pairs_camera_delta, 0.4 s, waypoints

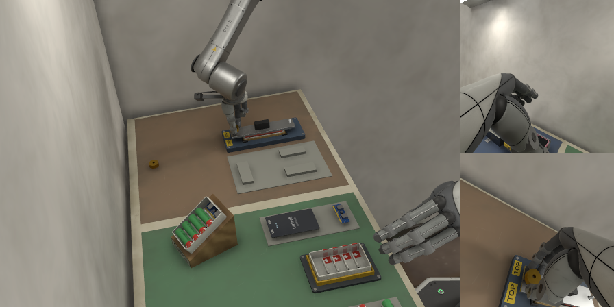R 12 -80 1644, 10 81 58, 9 -59 80, 22, tips 15 27 134, 26 66 136, 7 64 136, -11 43 71. L 245 110 843, -74 47 49, 47 -18 87, 104, tips 9 10 133, 25 -112 135, 7 -113 135, -11 -113 131. Base. Camera 944, -10 -81 -58

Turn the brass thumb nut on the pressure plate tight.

R: position x=-1 y=+1 z=-2 rotation rx=+2.4 ry=+15.8 rz=+11.5 grip=-18 thumb thumb_x=+1 thumb_y=+18 thumb_z=-4 index index_x=-2 index_y=-10 index_z=-3 middle middle_x=-1 middle_y=-6 middle_z=-4 ring ring_x=+0 ring_y=+0 ring_z=-4 | L: position x=-1 y=+1 z=+0 | base forward=+0 left=+0 turn_left=+0.0
